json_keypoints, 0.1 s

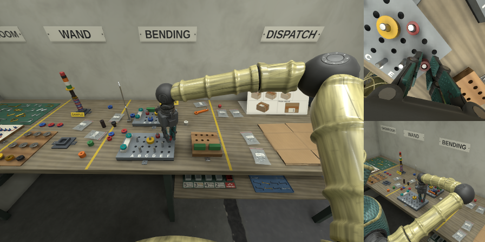R 633 134 845, 0 0 -100, 59 -81 0, 20. Base. Head 7 37. Camera 136 10 1321, 79 10 -60, 12 -99 0
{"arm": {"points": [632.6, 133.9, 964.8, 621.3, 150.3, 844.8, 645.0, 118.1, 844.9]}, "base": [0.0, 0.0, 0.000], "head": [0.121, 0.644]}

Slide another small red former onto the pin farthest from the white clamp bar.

{"arm": {"points": [632.6, 133.7, 959.6, 627.4, 142.2, 839.6, 639.4, 125.8, 839.7]}}
